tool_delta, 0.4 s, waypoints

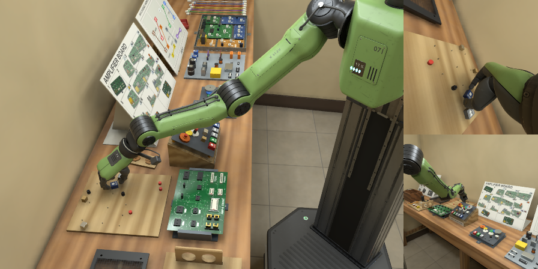R -285 867 810, -15 96 25, -86 0 -51, 16, tips 15 26 124, 15 69 126, 7 44 72, -10 41 64. Base. Camera 894, -1 64 77, 100 2 0

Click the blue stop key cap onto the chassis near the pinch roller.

R492497489506514522498t500501500i500496499m500500501r500499501 B500500500
